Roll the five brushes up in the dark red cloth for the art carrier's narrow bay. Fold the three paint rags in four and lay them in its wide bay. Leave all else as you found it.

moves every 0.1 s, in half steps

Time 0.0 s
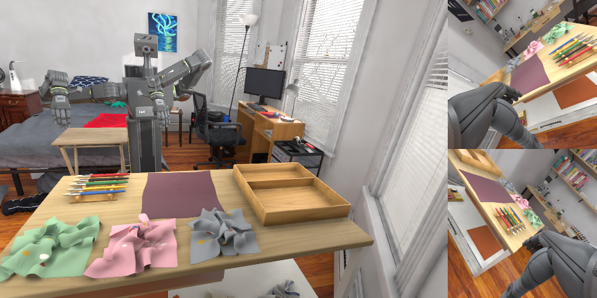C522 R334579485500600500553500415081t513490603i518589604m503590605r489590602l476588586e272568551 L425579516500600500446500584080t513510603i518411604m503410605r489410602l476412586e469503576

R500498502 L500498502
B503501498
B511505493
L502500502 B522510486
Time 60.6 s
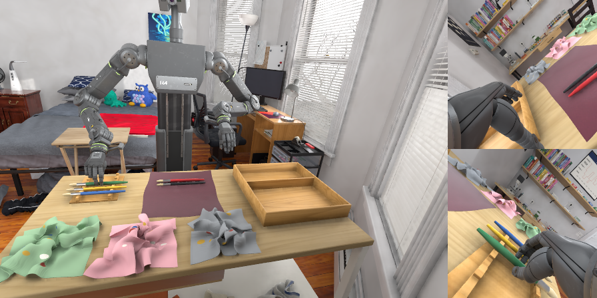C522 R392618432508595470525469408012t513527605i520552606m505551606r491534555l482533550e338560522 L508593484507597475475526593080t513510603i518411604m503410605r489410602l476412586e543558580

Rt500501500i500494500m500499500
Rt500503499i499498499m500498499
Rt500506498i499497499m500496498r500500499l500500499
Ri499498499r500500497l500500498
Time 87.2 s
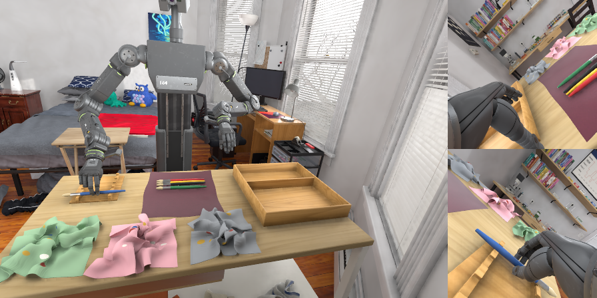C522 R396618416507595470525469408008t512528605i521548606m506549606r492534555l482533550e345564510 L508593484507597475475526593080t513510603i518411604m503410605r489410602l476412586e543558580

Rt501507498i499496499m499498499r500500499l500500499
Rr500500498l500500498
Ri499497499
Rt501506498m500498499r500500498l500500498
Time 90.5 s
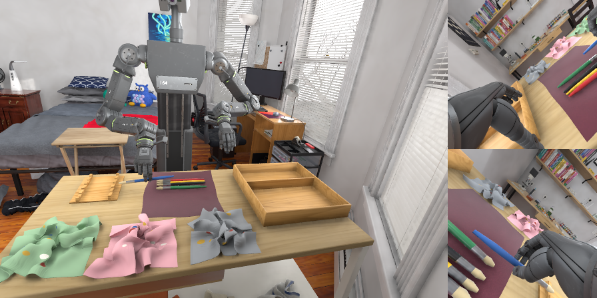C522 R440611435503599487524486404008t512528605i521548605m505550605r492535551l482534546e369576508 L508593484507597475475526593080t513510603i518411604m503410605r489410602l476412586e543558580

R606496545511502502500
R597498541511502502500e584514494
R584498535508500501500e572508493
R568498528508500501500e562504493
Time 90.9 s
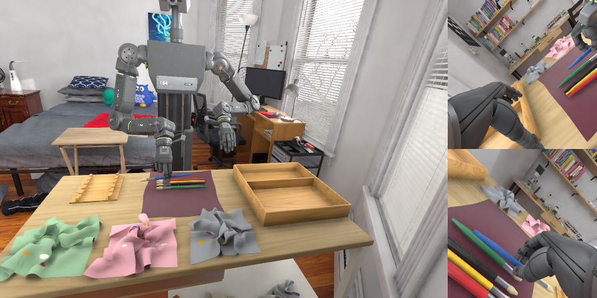C522 R455611442501600492523492403008t512528605i521548605m505550605r492535551l482534546e384579507 L508593484506597475475526593080t513510603i518411604m503410605r489410602l476412586e543558580

R553500521506500501500e550502495
R539502515506502501500e540500495
R530506511
R526510507504500501500
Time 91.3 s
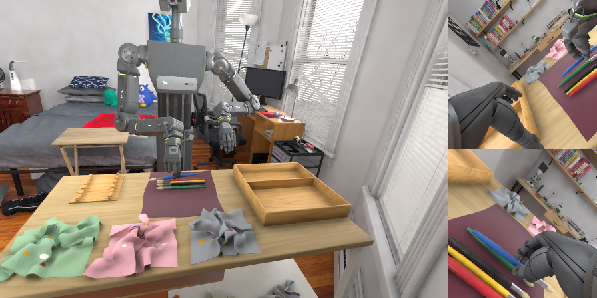C522 R463611444501600496522496403008t512528605i521548605m505550605r492535551l482534546e391579506 L508593484506597475475526593080t513510603i518411604m503410605r489410602l476412586e543558580

R521514506504500501500
R520518507504500501500
R518520507504500499500
R515522505504500499500t502506498i499498500
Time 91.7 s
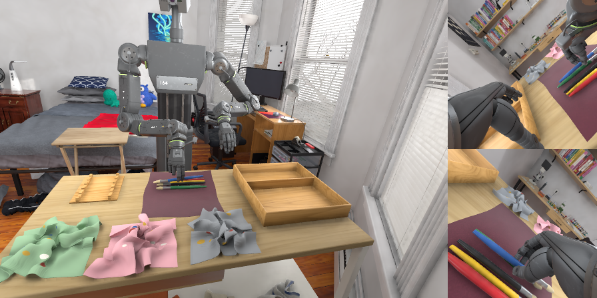C522 R466614445500600498522498403008t512528605i521548605m505550605r492535551l482534546e394579506 L508593484506597475475526593080t513510603i518411604m503410605r489410602l476412586e543558580

R513522506
R511520504502500500500
R507516503
R505510503i499496499
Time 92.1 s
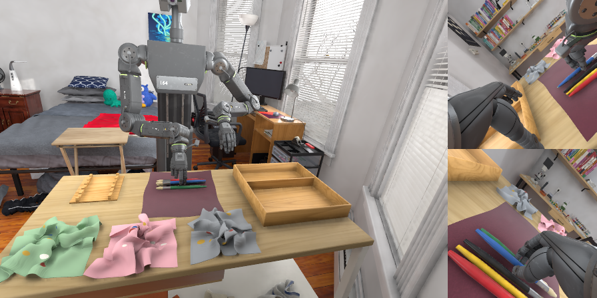C522 R468618445500600499522499403008t513528605i520549606m505550605r492535551l482534546e397579506 L508593484506597475475526593080t513510603i518411604m503410605r489410602l476412586e543558580

hold
R500502502
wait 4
R498498500500502500500
R496498501
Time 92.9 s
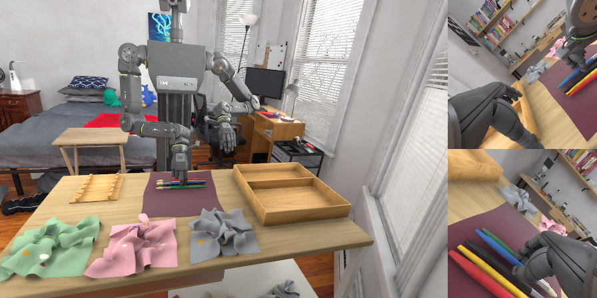C522 R469618446500600499522499402008t513528605i520549606m505550605r492535551l482534546e397579507 L508593484506597475475526593080t513510603i518411604m503410605r489410602l476412586e543558580

hold
hold
hold
Rt500504499i500497499
Rt500501500i500499500m500499500
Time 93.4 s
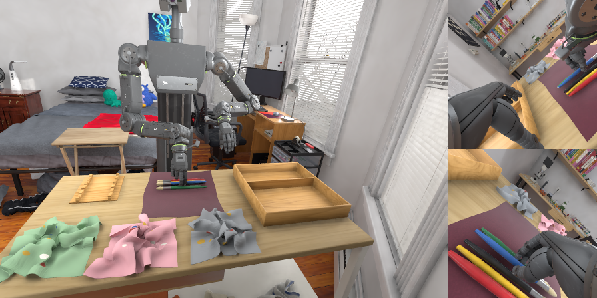C522 R468618445500600499521499402009t513528605i520549606m505550605r492535551l482534546e397579507 L508593484506597475475526593080t513510603i518411604m503410605r489410602l476412586e543558580

Rt500499500i500501500m500501500
Rt500499500i500502500m500502500
Rt500498500i500502500m500502500
Rt500498500i500503500m500503500
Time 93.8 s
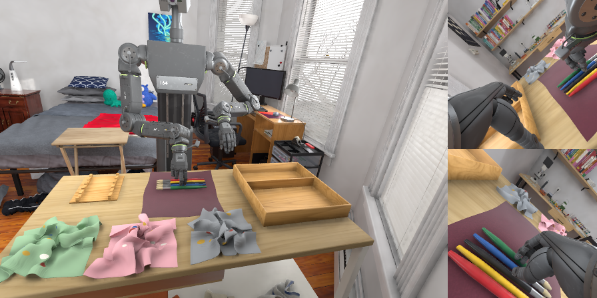C522 R468618445500600499521499402013t512526605i520551606m505552605r492535551l482534546e397579507 L508593484506597475475526593080t513510603i518411604m503410605r489410602l476412586e543558580

Rt500496500i499506500m500504500r500500501l500500501
Rt500498500r500500502
Ri500503499r500500502
Rl500500501
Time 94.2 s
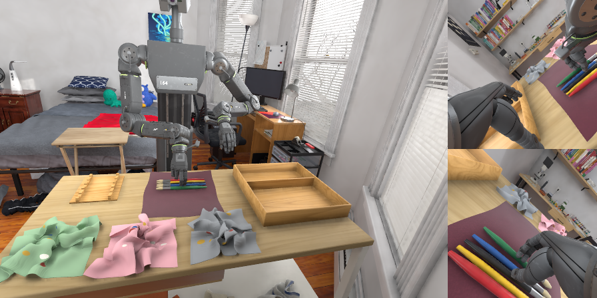C522 R468618446500600499521499402019t512523605i520555606m505555605r492535553l482534547e397579507 L508593484506597475475526593080t513510603i518411604m503410605r489410602l476412586e543558580

Rr500500502l500500501
Rl500500501
Rl500500501
Rr500500501
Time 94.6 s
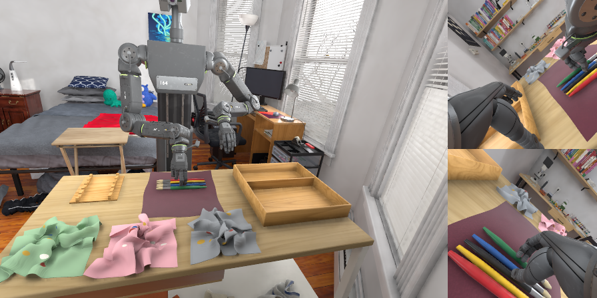C522 R468618445500600499521499402019t512523605i520556605m505555605r492534554l482534549e397579507 L508593484506597475475526593080t513510603i518411604m503410605r489410602l476412586e543558580

Rr500499501l501499502
R496492501
R496482501
R494470501
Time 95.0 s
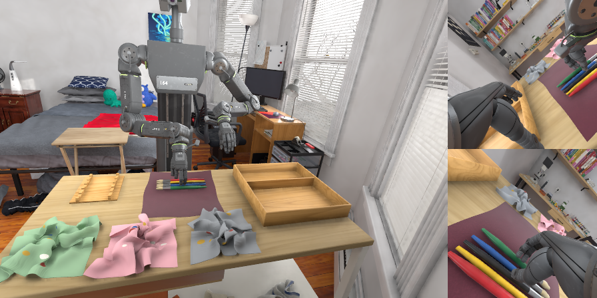C522 R468617445500600499521499402019t512523605i520556605m505555605r492534555l483533550e397579507 L508593484506597475475526593080t513510603i518411604m503410605r489410602l476412586e543558580

R492462499
R492462499
R492468499
R494478501
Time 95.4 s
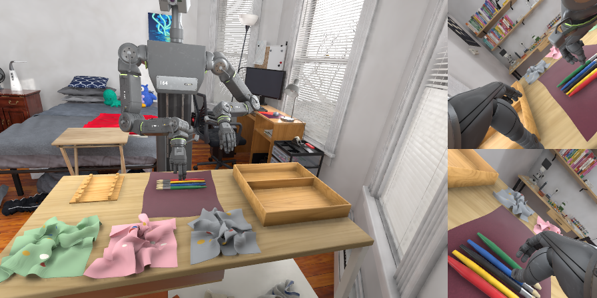C522 R467611445500600499521499402019t512523605i520556605m505555605r492534555l483533550e397578506 L508593484506597475475526593080t513510603i518411604m503410605r489410602l476412586e543558580

R496488501
hold
hold
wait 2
Li501500500r500507501l500501501
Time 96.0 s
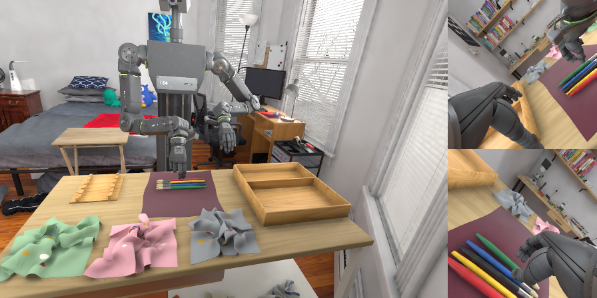C522 R467610445500600499521499402019t512523605i520556605m505555605r492534555l483533550e397578506 L508593484506597475475526593080t513510603i518411604m503410605r489410602l476412586e543558580

Lm501500500r500532497l501517506
Li502500500m502500500r501553476l505544499
Lr502546460l506552476
Lr501523459l504535460
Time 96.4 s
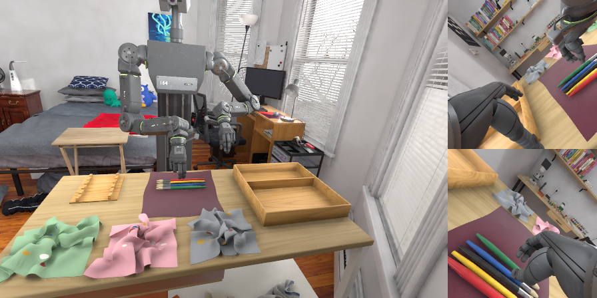C522 R467610445500600499521499402019t512523605i520556605m505555605r492534555l483533550e397578506 L508593484506597475475526593080t513510603i520411604m505410605r491466572l482464575e543558580

Lr501504476l501511467
Ll500501487
Lr500499497l500500496
R497498505t500495500i500505500m500505500 L496500501t500495501i500508501m500506500l500500498
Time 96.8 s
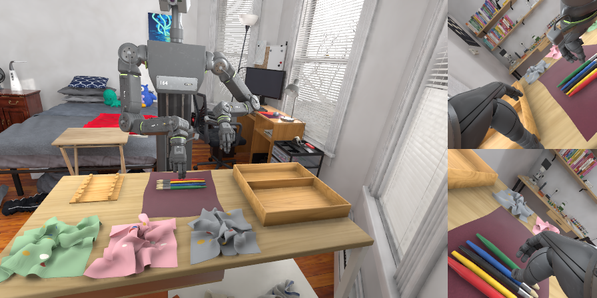C522 R467610445500600499521499402020t512523605i520556605m505556605r492534555l483533550e397578506 L508593484506597475475526593080t513510603i520411604m505411605r491466556l482468552e543558580

R491498508498498498500t500489500i500510500m500511500 L492502501498500500500t500489501i500513501m500511500r500500499
R484496515493496495500t500484500i500515500m500515500 L486504503494500501500t500492501i500507501m500512500
R476494525486496492500t500484500i500515500m500515500 L480508504490502500500t500495500i500504500m500505500
R469492532482496489500 L471512505486502501500t500495500i500503500m500504500
